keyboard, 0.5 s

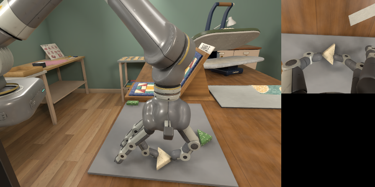R 51 317 345, -2 100 0, -99 -2 15, 31, tips 0 -29 158, 30 116 164, 0 25 160, -30 117 163. Base. Camera 340, -1 36 93, 100 4 0

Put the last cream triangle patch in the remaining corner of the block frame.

> d1 r31 w13 q1 x15 index 0 -10 6 ring 0 -10 6
